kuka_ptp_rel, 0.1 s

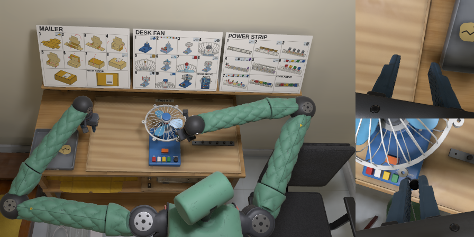R joints 115 28 -86 132 -81 82 -104, 493 68 233, 27 15 -95, 49 -87 0, 12. L joints 107 87 -87 122 101 -107 -149, 543 532 198, 0 0 -100, 10 100 0, 40. Torso joints 507. Camera -361 220 1762, 53 -7 -85, -2 -100 7

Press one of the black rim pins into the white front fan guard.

R: PTP_REL {A1 -0.24, A2 -0.75, A3 -0.16, A4 -0.42, A5 -0.41, A6 -0.09, A7 0.31}
R: GRIP(0.1)
